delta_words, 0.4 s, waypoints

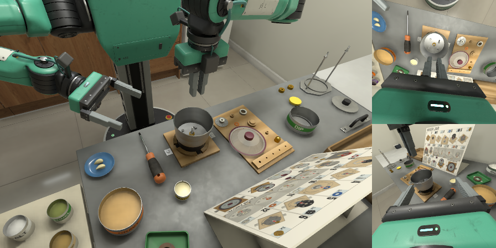R -128 367 382, 94 26 -22, -23 0 -97, 110. L 47 325 415, 0 100 0, 88 0 47, 13. Base. Camera 550, 4 74 67, 100 -6 0

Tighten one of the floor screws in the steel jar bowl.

R right 0 L right 29 down 127 near 8 ccw 10
